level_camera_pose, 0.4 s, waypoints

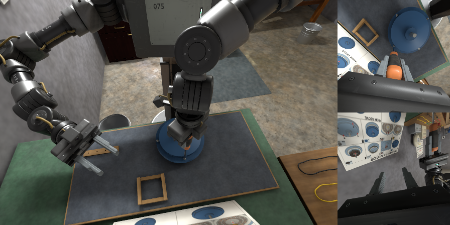R -169 396 143, 86 6 -51, 51 0 86, 46. L 37 455 225, 0 100 0, 69 0 72, 29. Base. Camera 672, -3 81 58, 100 4 0
R458599286586506449551500586046 L509614306500600500569500572029 B500500500

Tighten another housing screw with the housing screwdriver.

L509614306500600500482500598000 B500500499
